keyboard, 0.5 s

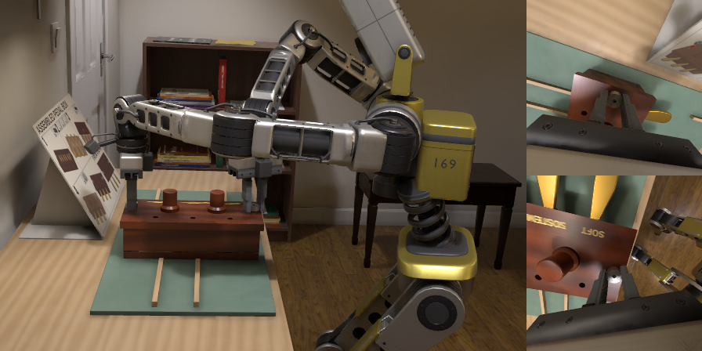R 4 500 1451, 0 100 0, 86 0 50, 23. L -263 501 1430, 0 100 0, -17 0 98, 23. Base. Camera 614, 1 28 96, 100 -5 0

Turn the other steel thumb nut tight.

R> e25 x23 L> d1 w1 e24 x23
